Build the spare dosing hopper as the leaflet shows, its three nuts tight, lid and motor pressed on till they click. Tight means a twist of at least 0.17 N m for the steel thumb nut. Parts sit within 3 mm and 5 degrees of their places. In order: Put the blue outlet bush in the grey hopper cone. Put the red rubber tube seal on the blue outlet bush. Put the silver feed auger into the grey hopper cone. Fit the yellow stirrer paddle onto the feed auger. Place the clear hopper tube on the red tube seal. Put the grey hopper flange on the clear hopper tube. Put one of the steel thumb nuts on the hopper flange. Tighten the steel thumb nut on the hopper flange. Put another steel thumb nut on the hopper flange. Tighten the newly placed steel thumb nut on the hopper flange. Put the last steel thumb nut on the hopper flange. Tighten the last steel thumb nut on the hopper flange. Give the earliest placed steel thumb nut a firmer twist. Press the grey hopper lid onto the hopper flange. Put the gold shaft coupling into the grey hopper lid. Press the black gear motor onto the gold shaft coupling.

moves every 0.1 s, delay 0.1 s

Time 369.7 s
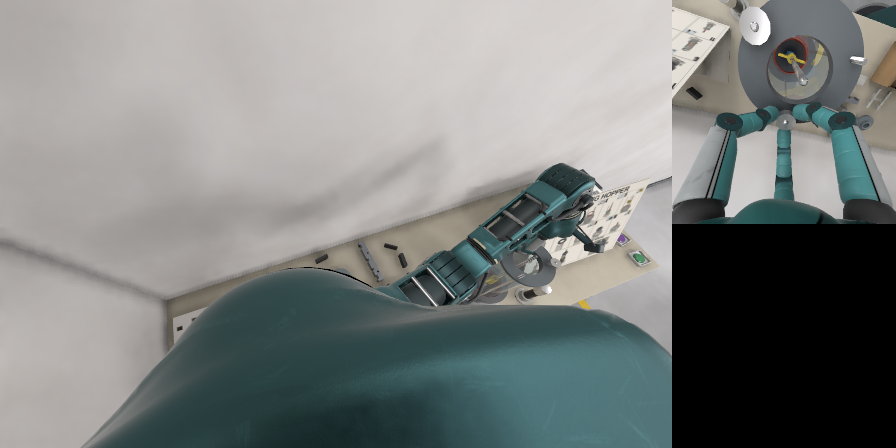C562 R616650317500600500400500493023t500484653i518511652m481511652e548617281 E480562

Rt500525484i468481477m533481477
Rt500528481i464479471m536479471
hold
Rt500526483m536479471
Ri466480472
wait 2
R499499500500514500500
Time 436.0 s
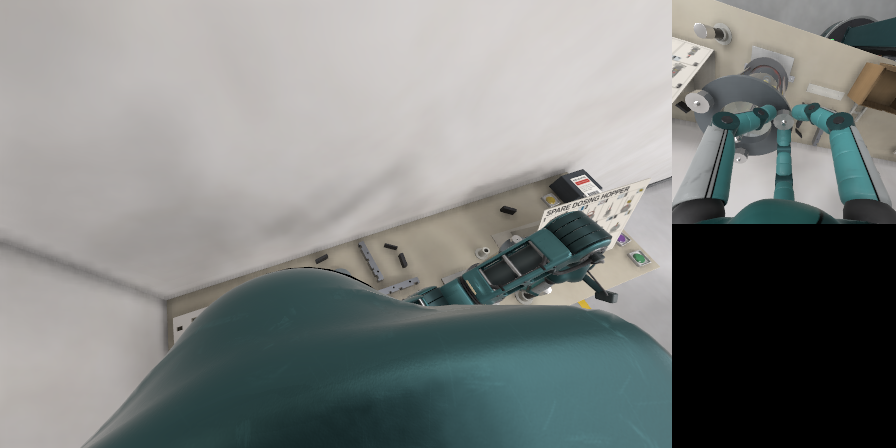C562 R611650293500600500400500493022t500481653i517510653m483510654e543628267 E480562

Rt500517491i479488487m524486486
Rt500524487i473484480m530482479
Rm529483480
Rt500524487i473484480m530482479
Rt500526485i470483477m533480475
Rt500529482i467481473m536479471
Rt500530481i466480471m537478469
Rm537478469
Rm537478469
hold
hold
R500499501
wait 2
R500498501500514500500
R500498501500529500500
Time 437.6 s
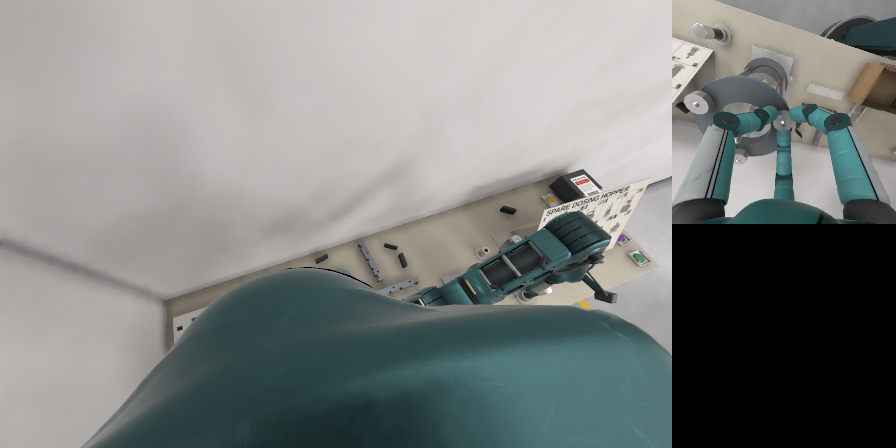C562 R611650293500600500400500493018t500483652i514508652m484509652e543628268 E480562

R500499501499535500500
R500499500499533500500t500527484i468482475m533479474
R500498500500522499500t500529482i465480471m536478470
Rm536478470
Rm536478470
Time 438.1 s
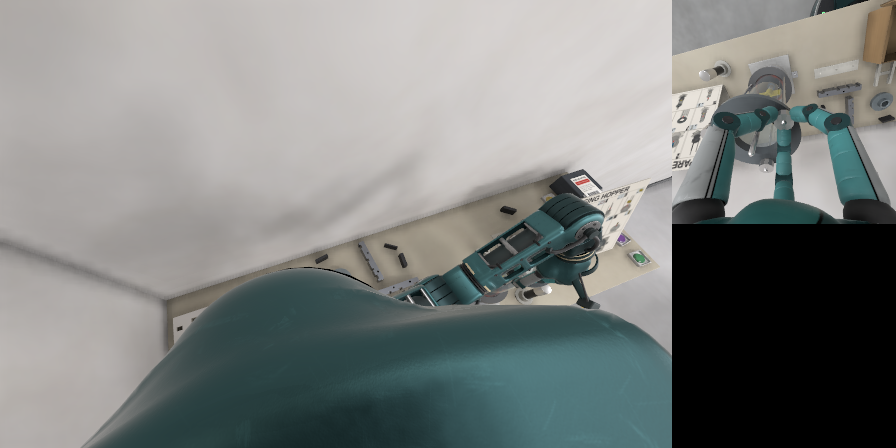C562 R611650293500600500409500541017t500483651i514508652m485509652e544625272 E480562

Rm536478470
R500499500500505500500m536478470
R500499500500524501500m536478470
R500499500500540501500m536478470
R500498500499531500500m536478470
